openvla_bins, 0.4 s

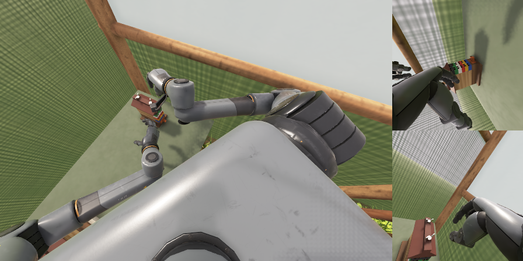R -171 -177 552, -35 9 93, -48 -87 -10, 9, tips 17 28 124, 25 64 125, 6 44 75, -13 41 67. L -257 15 634, -80 -14 58, -43 82 -39, 84, tips 16 4 123, 28 -96 125, 6 -97 125, -17 -97 121. Base. Camera 728, 0 -42 -91

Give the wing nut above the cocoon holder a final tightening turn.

done
